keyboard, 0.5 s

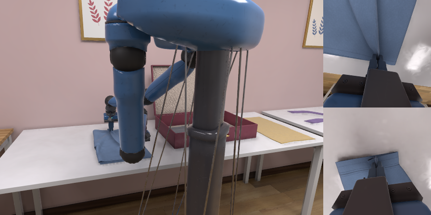R -351 536 1455, -8 97 25, 95 0 32, 5. L -106 539 1089, 0 100 0, 95 -1 32, 7. Base. Camera 566, 0 25 97, 100 -2 0

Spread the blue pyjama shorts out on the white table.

R> d3 f1 w2 q1 z15 L> d9 f3 z13
